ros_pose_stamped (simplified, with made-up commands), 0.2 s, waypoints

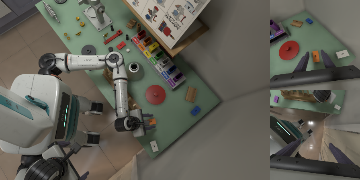R 250 -170 328, 0 0 -100, 64 -77 0, 128. L 565 11 64, 56 14 -82, 24 -97 0, 52. Camera 474 -51 1063, -1 23 -97, 100 6 0
right_pose: {position: {x: 0.2498, y: -0.1701, z: 0.3282}, orientation: {x: -0.940, y: -0.342, z: 0.000, w: 0.001}}
right_gripper: {position: 0.1280}
left_pose: {position: {x: 0.5649, y: 0.0115, z: 0.0639}, orientation: {x: -0.947, y: -0.114, z: -0.298, w: 0.036}}
left_gripper: {position: 0.0523}

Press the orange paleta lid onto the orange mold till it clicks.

right_pose: {position: {x: 0.2500, y: -0.1698, z: 0.3282}, orientation: {x: -0.940, y: -0.342, z: 0.000, w: 0.001}}
left_pose: {position: {x: 0.5656, y: 0.0123, z: 0.0261}, orientation: {x: -0.947, y: -0.114, z: -0.298, w: 0.036}}
